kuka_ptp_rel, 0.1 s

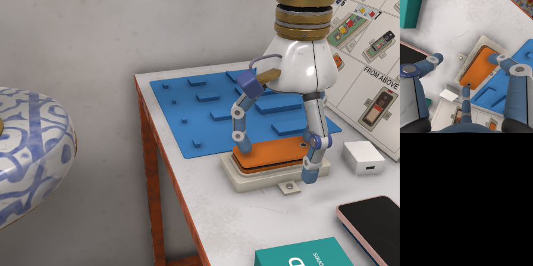R joints 20 30 -2 104 -1 46 -106, 483 -181 54, -1 -4 -100, 9 99 -4, 92, tips 0 -56 147, 46 27 147, -46 26 147. Torso joints 451. Camera 228 -538 337, 30 80 -52, 93 -36 -1

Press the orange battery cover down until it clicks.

PTP_REL {A1 0.00, A2 0.25, A3 -0.58, A4 -0.20, A5 1.65, A6 0.21, A7 -1.87}
GRIP(92.0)
SET_index({index_x 2.6, index_y 0.8, index_z 0.0})
SET_middle({middle_x -2.2, middle_y 1.8, middle_z 0.0})
